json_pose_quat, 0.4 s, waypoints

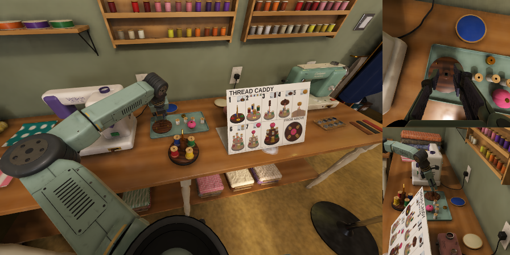R 831 3 89, 43 5 -90, 12 -99 0, 32. Base. Camera 236 -20 537, 71 -18 -68, -25 -97 0
{"arm": {"position": [0.831, 0.003, 0.089], "rotation": [0.012, -0.974, -0.060, -0.219], "gripper": 0.032}, "base": [0.000, 0.000, 0.000]}

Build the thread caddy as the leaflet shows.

{"arm": {"position": [0.831, 0.003, 0.045]}}
